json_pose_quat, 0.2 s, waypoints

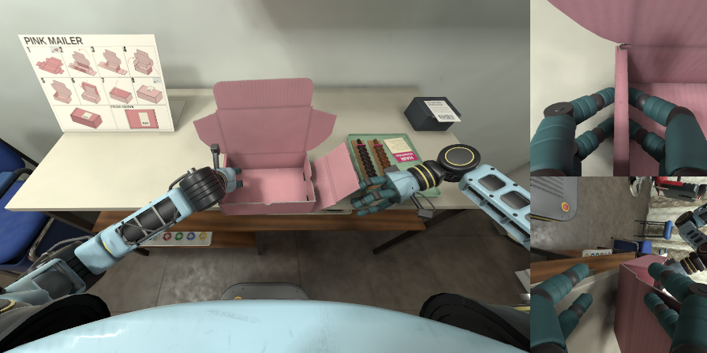R 344 -237 825, -19 85 -50, -11 49 87, 60, tips 19 -38 131, 19 38 131, -19 36 131, -19 -38 131. L 451 115 789, 65 -1 -76, 2 -100 3, 3, tips 19 11 129, 19 -8 128, -19 -8 128, -19 11 126. Base. Head 0 56. Camera 120 -1 1281, 56 0 -83, 0 -100 0
{"right": {"position": [0.344, -0.237, 0.825], "rotation": [0.054, 0.093, -0.861, -0.497], "gripper": 0.060, "thumb": [0.019, -0.038, 0.131], "index": [0.019, 0.038, 0.131], "middle": [-0.019, 0.036, 0.131], "ring": [-0.019, -0.038, 0.131]}, "left": {"position": [0.451, 0.115, 0.789], "rotation": [0.011, 0.939, 0.013, 0.344], "gripper": 0.003, "thumb": [0.019, 0.011, 0.129], "index": [0.019, -0.008, 0.128], "middle": [-0.019, -0.008, 0.128], "ring": [-0.019, 0.011, 0.126]}, "base": [0.000, 0.000, 0.000], "head": [-0.001, 0.980]}

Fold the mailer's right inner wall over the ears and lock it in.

{"right": {"position": [0.389, -0.218, 0.838], "rotation": [0.058, 0.102, -0.855, -0.505], "gripper": 0.061, "thumb": [0.019, -0.039, 0.131], "middle": [-0.019, 0.040, 0.131]}, "left": {"position": [0.452, 0.114, 0.780], "rotation": [0.010, 0.937, 0.016, 0.348], "gripper": 0.000, "thumb": [0.019, -0.009, 0.118], "index": [0.019, 0.021, 0.109], "middle": [-0.019, 0.019, 0.109], "ring": [-0.019, -0.007, 0.116]}}
